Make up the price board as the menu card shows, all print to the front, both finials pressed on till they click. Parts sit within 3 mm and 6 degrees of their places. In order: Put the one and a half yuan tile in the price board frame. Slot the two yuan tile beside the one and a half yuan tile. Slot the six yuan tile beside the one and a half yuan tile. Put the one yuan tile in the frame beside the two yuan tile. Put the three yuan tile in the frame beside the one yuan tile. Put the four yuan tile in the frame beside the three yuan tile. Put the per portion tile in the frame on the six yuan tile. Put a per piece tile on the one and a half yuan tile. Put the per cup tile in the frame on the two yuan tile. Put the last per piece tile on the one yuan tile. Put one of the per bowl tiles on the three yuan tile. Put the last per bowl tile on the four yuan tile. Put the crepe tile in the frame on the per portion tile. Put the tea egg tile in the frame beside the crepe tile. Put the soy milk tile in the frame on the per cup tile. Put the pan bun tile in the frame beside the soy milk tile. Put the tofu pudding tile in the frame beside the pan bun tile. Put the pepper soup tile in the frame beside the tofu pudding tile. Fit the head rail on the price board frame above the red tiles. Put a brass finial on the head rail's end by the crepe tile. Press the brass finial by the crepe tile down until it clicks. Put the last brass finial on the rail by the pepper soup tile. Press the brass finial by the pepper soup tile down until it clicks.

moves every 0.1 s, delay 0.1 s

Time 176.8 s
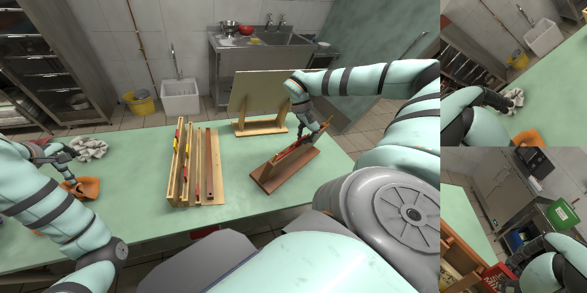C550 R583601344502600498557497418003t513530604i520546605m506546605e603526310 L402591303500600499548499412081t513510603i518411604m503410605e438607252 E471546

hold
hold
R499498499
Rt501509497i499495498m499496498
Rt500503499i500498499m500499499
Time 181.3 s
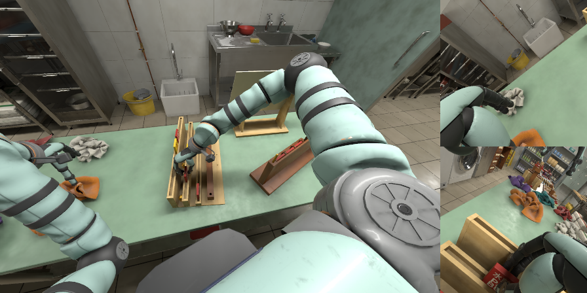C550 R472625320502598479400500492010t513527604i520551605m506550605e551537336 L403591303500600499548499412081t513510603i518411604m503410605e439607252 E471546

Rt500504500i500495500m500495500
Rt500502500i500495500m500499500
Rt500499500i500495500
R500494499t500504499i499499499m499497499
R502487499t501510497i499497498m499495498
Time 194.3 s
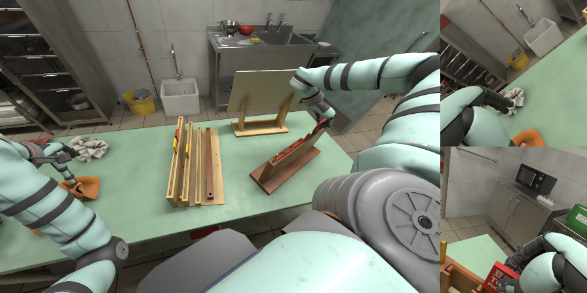C550 R605594361535592519559494419003t513531604i521546606m505546605e601524311 L402591303500600499548499412081t513510603i518411604m503410605e439607252 E471546

Ri498492497m500495498
R499501499498500500500
R500506500495502502500
R500510500494502502500
R500512499497501501500
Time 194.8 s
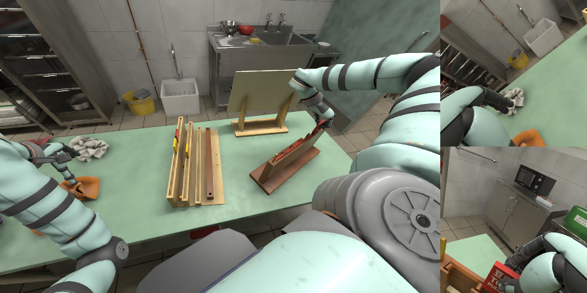C550 R605596361534593513558491419003t513531604i520546606m505547605e598525314 L402591303500600499548499412081t513510603i518411604m503410605e439607252 E471546

R500513498
R500512498
R500508498
hold
R499499499
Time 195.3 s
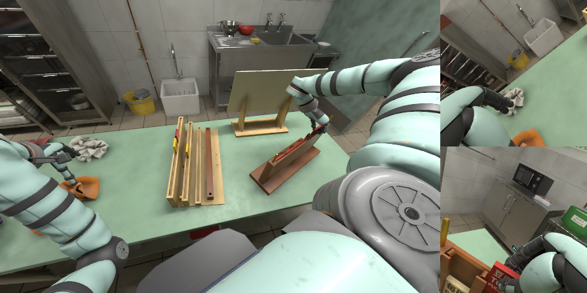C550 R606603361534593512557489419003t513531604i520546606m505546605e597527316 L402591303500600499548499412081t513510603i518411604m503410605e439607252 E471546

hold
hold
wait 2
R500497498
hold
R499497499
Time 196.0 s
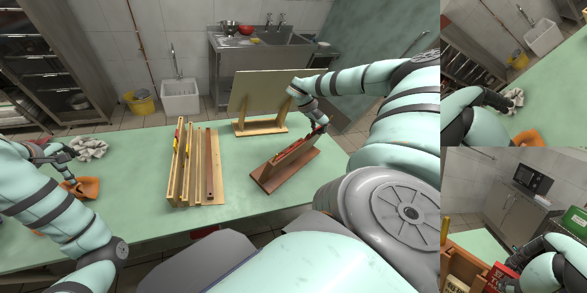C550 R605603361534593512557490419003t513531604i520546606m505546605e597527316 L402591303500600499548499412081t513510603i518411604m503410605e439607252 E471546

hold
hold
Rt501509497i498494497m500497498
R500497498t500503499i499498499m500499499
R500496498t500499500i500501500m500501500
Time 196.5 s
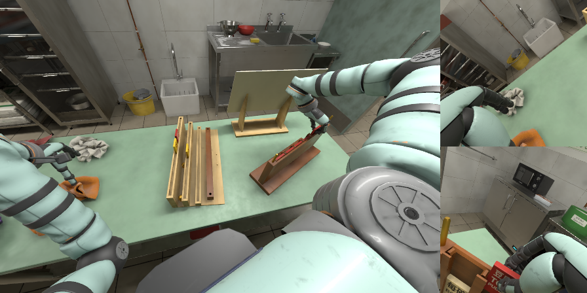C550 R605602361534593512557490419004t513530604i520547606m505547605e597527316 L402591303500600499548499412081t513510603i518411604m503410605e439607252 E471546

R500494498t500499500i500501500m500501500
R500492498t500499500i500502500m500502500
R499489497t501498500i500503500m500503500
R498487491500501500500t501494500i500507500m500506500
R494486483500503500500t500493500i500508500m500507500
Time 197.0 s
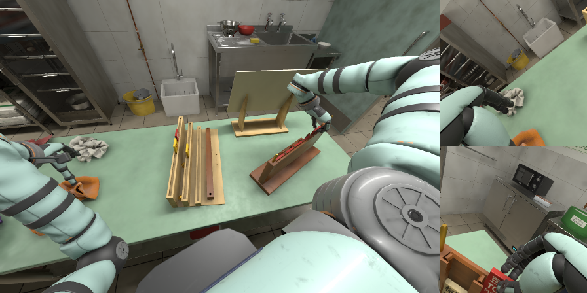C550 R605598359534593512557490418012t513526605i520551606m505551605e599525313 L402591303500600499548499412081t513510603i518411604m503410605e439607252 E471546

R479491472500508501500t499496500m500506500
R462496464500515501500
R451499467500520502500
R445500474500523502500
R442500481499524502500
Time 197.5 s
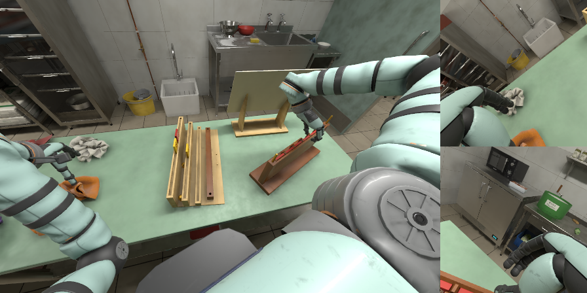C550 R584597344534594504532492406022t513522605i520557606m505557605e599525314 L402591303500600499548499412081t513510603i518411604m503410605e438607252 E471546

R440500485499525503500
R440501488500525503500
R440501490501525503500
R440501492501525503500
R440501495501526503500
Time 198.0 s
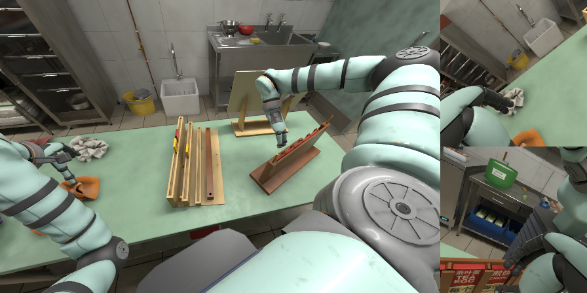C550 R555598338530595491492493401022t513522605i520557606m505557605e591528321 L403591303500600499548499412081t513510603i518411604m503410605e439607252 E471546

R439501497502526503500
R439501498502526503500e479510514
R439502499502526503500
R439502501502526502500
R439502502502525502500
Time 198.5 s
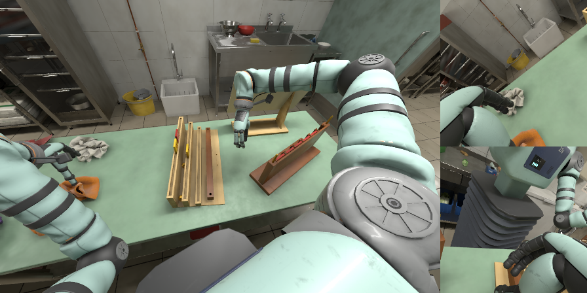C550 R522599338522596482447496415022t513522605i520557606m505557605e581534328 L403591303500600499548499412081t513510603i518411604m503410605e439607252 E471546

R440502504503525502500
R440503506503526502500
R440504508502526502500
R440504511502525502500
R440504514503525501500
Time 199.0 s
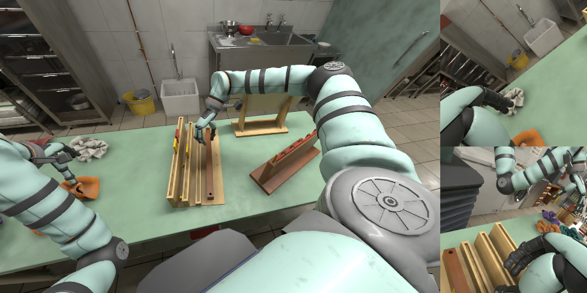C550 R486602342511597478412498452022t513522605i520557606m505557605e564542335 L403591303500600499548499412081t513510603i518411604m503410605e439607252 E471546

R442506518503524501500
R445508523503523501500
R454509529503520501500
R464510532502516501500
R478508527502510501500
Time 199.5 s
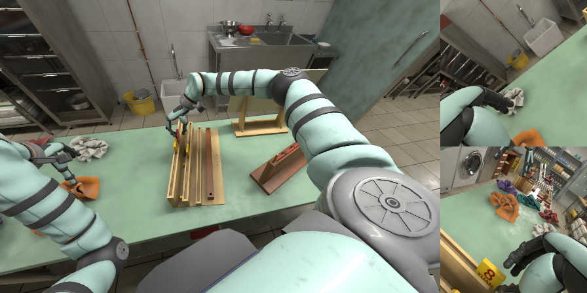C550 R460607357503597478401500487022t513522605i520557606m505557605e543547336 L403591303500600499548499412081t513510603i518411604m503410605e439607252 E471546

R491505518
R498502508501502501500
R500500502
hold
R500499499501500500500
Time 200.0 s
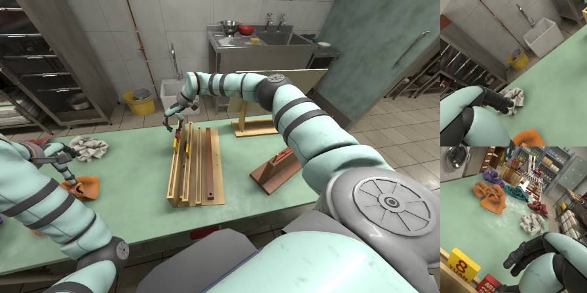C550 R457609362501598479400500492022t513522605i520557606m505557605e538549336 L403591303500600499548499412081t513510603i518411604m503410605e439607252 E471546

R500501499t500504500i500496500m500497500
R500509499t500506500i500493500m500495500
R501518500501501500500
R501516500t500505500i500493499m500495500
R501511499t500505500i500493500m500495500
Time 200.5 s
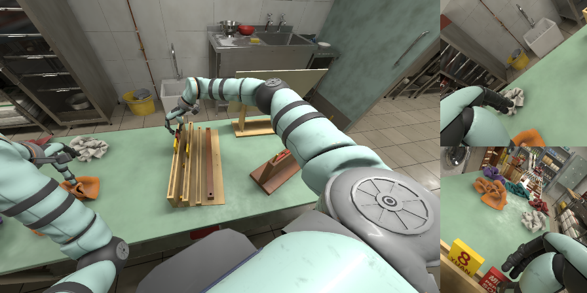C550 R457615363501598480400500492010t513528605i520550606m505552605e538553335 L403591303500600499548499412081t513510603i518411604m503410605e439607252 E471546

Rt500505500i500494500m500495500
R500500498t500500499i500499500m500495500
Ri499500499m500495500
Rt501507498i499495498m500499499
Rt501513497i499493498m500498498
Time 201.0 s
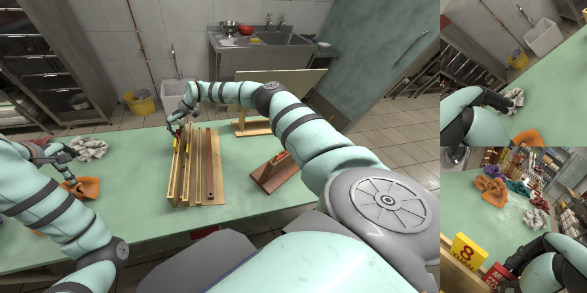C550 R457617363501598480400500492005t513529604i520546606m505546606e537554335 L403591303500600499548499412081t513510603i518411604m503410605e439607252 E471546

Rt501516495i498491497m500496497
R501499499
hold
Rt501513496
R501499498
hold
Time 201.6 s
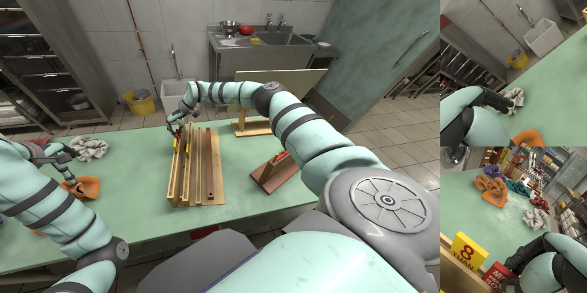C550 R457617363501598480400500492003t513531604i520546606m506547605e537554335 L403591303500600499548499412081t513510603i518411604m503410605e439607252 E471546

R501499499
R501496499
R501491498
R500480498
R500467498
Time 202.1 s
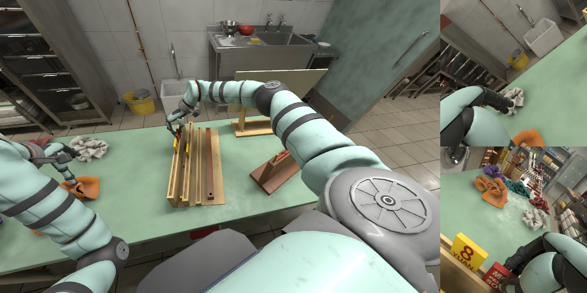C550 R458614362501598480400500493003t513531605i520546606m506547605e539551336 L403591303500600499548499412081t513510603i518411604m503410605e439607252 E471546

R502459494
R503455487500499500500
R515463477500494500500
R533481466500487500500
R549492465499482500500
